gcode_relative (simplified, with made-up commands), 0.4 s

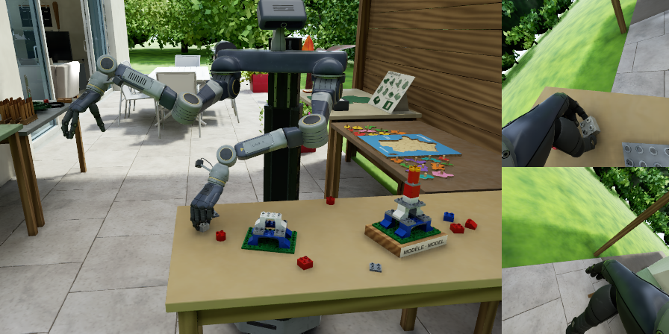R 562 -541 297, 0 0 -100, 91 -41 0, 96, tips 15 -12 123, 21 106 124, 4 106 125, -13 107 122, -28 104 102. L 581 -121 21, 0 0 -100, -94 33 0, 19, tips 15 -23 124, 15 -70 126, 6 -43 74, -10 -40 66, -21 -39 60. Base. Camera 1654 354 632, -91 -26 -33, -28 96 0

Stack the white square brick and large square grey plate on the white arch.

T2 G91 G1 X0.0 Y0.0 Z0.0 A0.0 B0.0 C0.0 S1.2
T2 M100 (thumb) 0.3 -4.1 -0.4
T2 M100 (index) 0.4 5.0 -1.5
T2 M100 (middle) -0.3 0.0 -1.2
T2 M100 (ring) 0.0 0.1 -1.6
T2 M100 (little) 0.0 -0.4 -0.6
